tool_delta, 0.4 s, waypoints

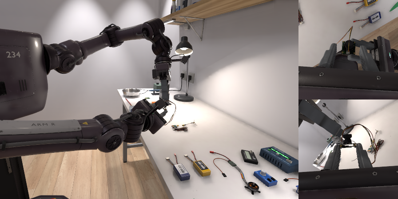R 53 216 603, 47 4 88, 69 61 -39, 31. L 72 176 632, 10 92 -38, -21 -36 -91, 46. Camera 1114, 1 29 96, 100 -4 0

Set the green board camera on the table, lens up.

R506493508513499471491 L496496492499490499500
